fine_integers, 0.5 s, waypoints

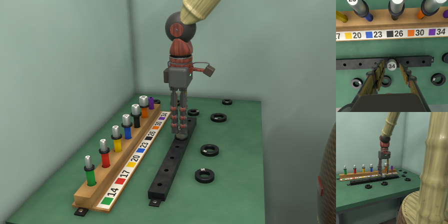R 601 -19 871, 0 0 -100, 0 -100 0, 48. Camera 419 789 1268, 24 -88 -40, -97 -25 -3
60098,-1890,87102,31412,-16,60,4847

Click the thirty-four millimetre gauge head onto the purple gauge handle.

60118,-1843,84828,31403,-16,32,2247
